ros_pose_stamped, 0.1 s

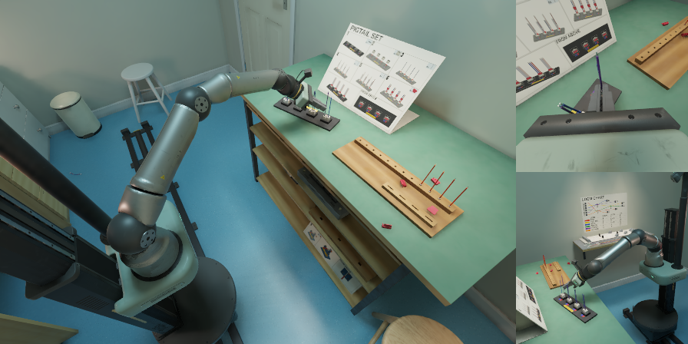R 819 175 87, 68 -47 -56, -57 -82 0, 2. Base. Camera 224 -435 697, 26 58 -77, 87 -49 -8
pose: {position: {x: 0.8192, y: 0.1748, z: 0.0872}, orientation: {x: 0.844, y: -0.265, z: 0.445, w: 0.141}}
gripper: {position: 0.0020}
base: {forward: 0.0000, left: 0.0000, turn_left: 0.000}

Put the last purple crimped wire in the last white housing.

pose: {position: {x: 0.8298, y: 0.1759, z: 0.0833}, orientation: {x: 0.844, y: -0.265, z: 0.445, w: 0.141}}
gripper: {position: 0.0000}
